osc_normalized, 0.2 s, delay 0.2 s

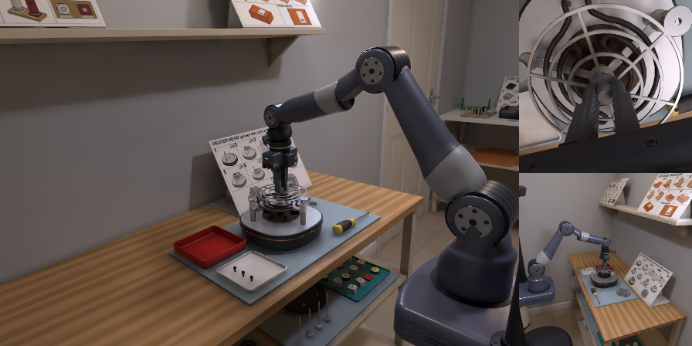R 607 0 166, 1 -1 -100, -2 -100 1, 17. Base. Camera -108 803 571, 67 -67 -31, -72 -69 -5

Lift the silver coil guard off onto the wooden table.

[-0.053, -0.243, 0.004, 0.000, 0.000, 0.000, 1.00, 0.000, 0.000, 0.000]
